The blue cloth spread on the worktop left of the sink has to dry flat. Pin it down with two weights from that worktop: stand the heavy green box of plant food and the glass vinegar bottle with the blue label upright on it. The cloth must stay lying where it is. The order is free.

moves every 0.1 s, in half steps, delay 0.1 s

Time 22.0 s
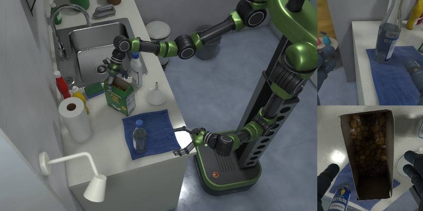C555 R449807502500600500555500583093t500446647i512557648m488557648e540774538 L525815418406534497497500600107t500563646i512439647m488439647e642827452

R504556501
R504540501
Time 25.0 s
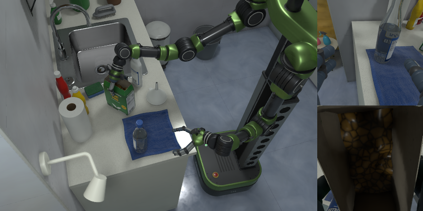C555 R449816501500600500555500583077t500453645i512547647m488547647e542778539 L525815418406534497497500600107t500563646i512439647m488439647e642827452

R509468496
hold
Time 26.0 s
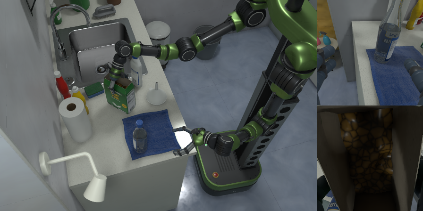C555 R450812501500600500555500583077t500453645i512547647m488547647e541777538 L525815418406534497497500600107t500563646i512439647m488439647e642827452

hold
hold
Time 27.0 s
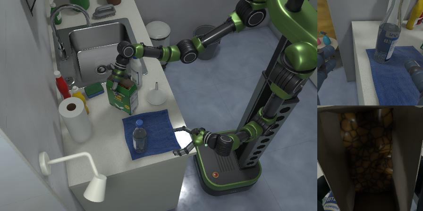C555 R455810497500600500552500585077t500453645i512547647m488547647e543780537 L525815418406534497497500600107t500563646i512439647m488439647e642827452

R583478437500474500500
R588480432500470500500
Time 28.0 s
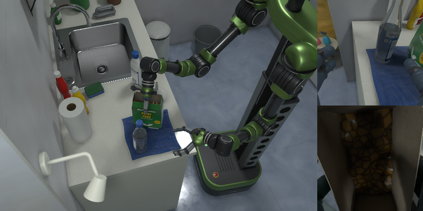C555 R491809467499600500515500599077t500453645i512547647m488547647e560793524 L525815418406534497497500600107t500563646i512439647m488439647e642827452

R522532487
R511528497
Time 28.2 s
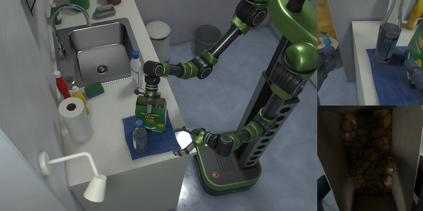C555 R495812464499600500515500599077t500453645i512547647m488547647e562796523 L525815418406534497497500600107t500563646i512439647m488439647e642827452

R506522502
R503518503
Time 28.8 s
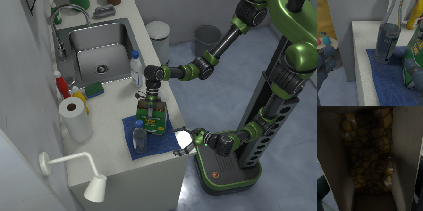C555 R495818464499600500515500599077t500453645i512547647m488547647e565798524 L525815418406534497497500600107t500563646i512439647m488439647e642827452

hold
R503502503t500516499i500487499m500487499
Rt500505500i500495500m500495500
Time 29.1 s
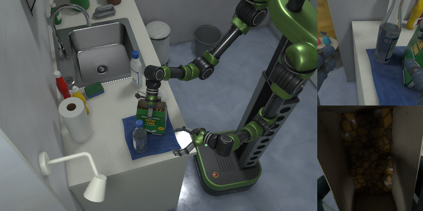C555 R495818464500600500515500599077t500453645i512547647m488547647e565798524 L525815418406534497497500600107t500563646i512439647m488439647e642827452

Rt500499500i500501500m500501500
Rt500498500i500502500m500502500
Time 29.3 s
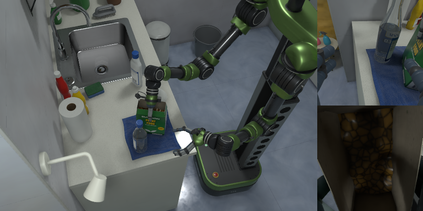C555 R495818464499600500515500599078t500452645i512547647m488547647e565798524 L525815418406534497497500600107t500563646i512439647m488439647e642827452

Rt500497500i500503500m500503500
Rt500497500i500504500m500504500
Rt500487500i500512500m500512500
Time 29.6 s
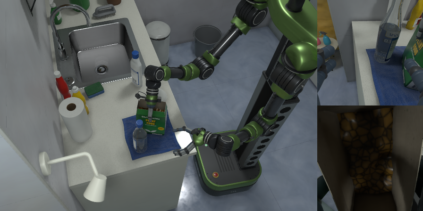C555 R495819464499600500515500599082t500450645i512549647m488549647e565798524 L525815418406534497497500600107t500563646i512439647m488439647e642827452

R501498502
Rt500491500
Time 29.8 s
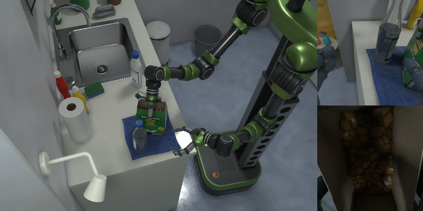C555 R495819464500600500515500599089t500446646i512553647m488553647e565798524 L525815418406534497497500600107t500563646i512439647m488439647e642827452

hold
R501496502
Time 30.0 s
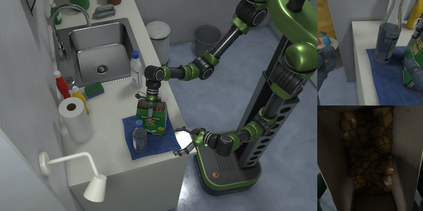C555 R495819464500600500515500599105t500438646i512560647m488560647e565798524 L525815418406534497497500600107t500563646i512439647m488439647e642827452

R501486502
R503472503t500501500
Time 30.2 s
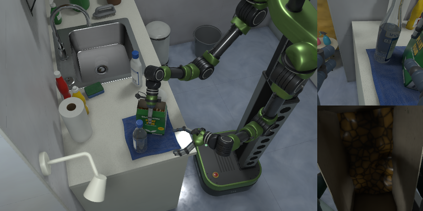C555 R495819464500600500515500599106t500438646i512561647m488561647e565798524 L525815418406534497497500600107t500563646i512439647m488439647e642827452

R503450503
R501432502
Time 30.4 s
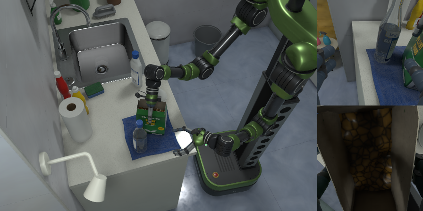C555 R495816464500600500515500599106t500438646i512561647m488561647e564798523 L525815418406534497497500600107t500563646i512439647m488439647e642827452

R500414506
R501400513
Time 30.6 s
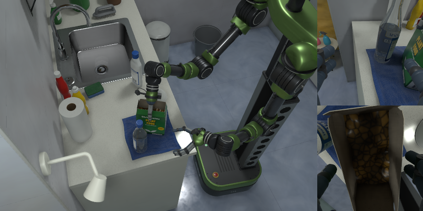C555 R495810464499600500515500599105t500438646i512561647m488561647e563796522 L525815418406534497497500600107t500563646i512439647m488439647e642827452

R499394520
R497396528
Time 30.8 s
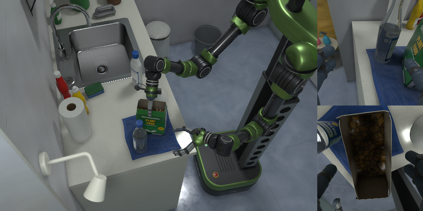C555 R495801465499600500515500599105t500438646i512561647m488561647e560793521 L525815418406534497497500600107t500563646i512439647m488439647e642827452

R497410536
R496426538
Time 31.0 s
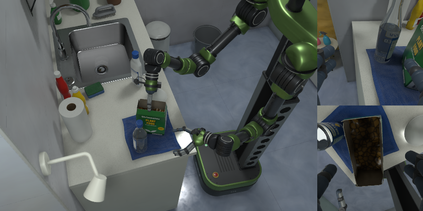C555 R495791467499600500515500599105t500438646i512561647m488561647e557789521 L525815418406534497497500600107t500563646i512439647m488439647e642827452

R497448534
R497464528
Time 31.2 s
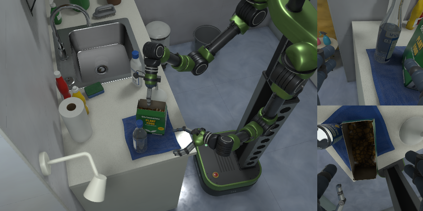C555 R494785470499600500515500599105t500438646i512561647m488561647e555786521 L525815418406534497497500600107t500563646i512439647m488439647e642827452

R499480518
hold
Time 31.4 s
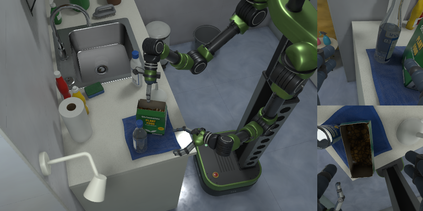C555 R494783472499600500515500599105t500438646i512561647m488561647e553784521 L525815418406534497497500600107t500563646i512439647m488439647e642827452

hold
hold
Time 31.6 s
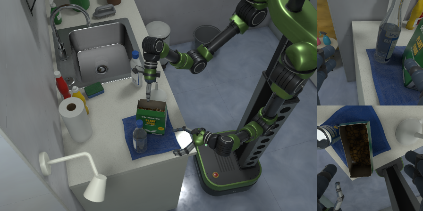C555 R494782473500600500515500599105t500438646i512561647m488561647e553784522 L525815418406534497497500600107t500563646i512439647m488439647e642827452

hold
hold
R501500502
R499500502
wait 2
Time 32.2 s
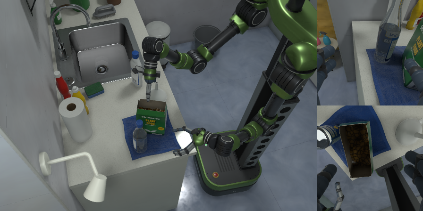C555 R493782473500600500515500599105t500438646i512561647m488561647e553784522 L525815418406534497497500600107t500563646i512439647m488439647e642827452

hold
hold
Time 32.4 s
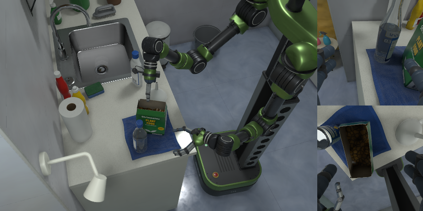C555 R493782473500600500515500599105t500438646i512561647m488561647e553784522 L525815418406534497497500600107t500563646i512439647m488439647e642827452

hold
hold
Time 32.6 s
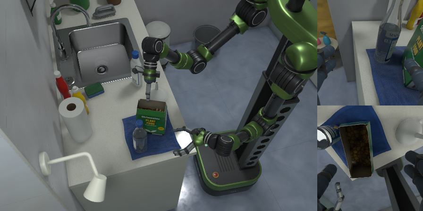C555 R493782473500600500515500599105t500438646i512561647m488561647e553784522 L525815418406534497497500600107t500563646i512439647m488439647e642827452

hold
hold
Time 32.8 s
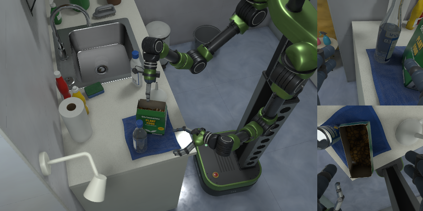C555 R493782473500600500515500599105t500438646i512561647m488561647e553784522 L525815418406534497497500600107t500563646i512439647m488439647e642827452

hold
hold
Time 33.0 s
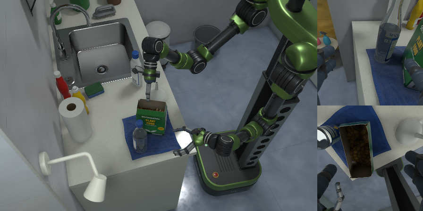C555 R493782473500600500515500599105t500438646i512561647m488561647e553784522 L525815418406534497497500600107t500563646i512439647m488439647e642827452

done
